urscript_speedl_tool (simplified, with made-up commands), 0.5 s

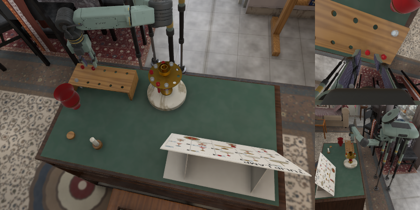R -392 781 671, 1 100 0, -100 1 -7, 36. Base. Camera 920, -8 88 48, 100 9 0

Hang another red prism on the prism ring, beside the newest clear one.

speedl(in_tool([0.000, 0.001, 0.021, 0.00, 0.00, 0.00]), a=5)
rq_move(179)
set_base([0.000, 0.000, 0.000])
